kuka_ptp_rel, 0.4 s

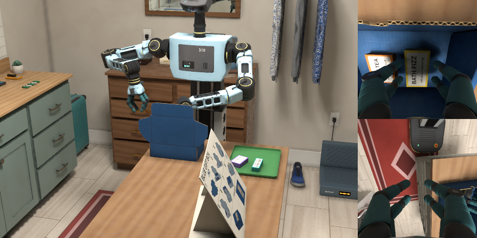R joints 29 76 -36 136 82 -88 -37, 338 -242 1019, -1 14 -99, -1 99 14, 26, tips 18 -21 131, 19 21 131, -19 21 131, -19 -22 131. L joints 65 21 -86 83 67 -82 -23, 473 54 895, 0 0 -100, -7 100 0, 61, tips 19 38 131, 19 -39 131, -19 -39 131, -19 38 131. Torso joints 789. Base. Camera 2436 726 1842, -88 -31 -36, -33 94 -1

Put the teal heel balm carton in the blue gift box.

R: PTP_REL {A1 0.14, A2 -0.20, A3 -0.02, A4 0.05, A5 -0.05, A6 -0.24, A7 0.17}
R: GRIP(26.8)
L: PTP_REL {A1 2.32, A2 18.59, A3 5.30, A4 17.20, A5 5.07, A6 -5.38, A7 -2.95}
L: GRIP(60.8)
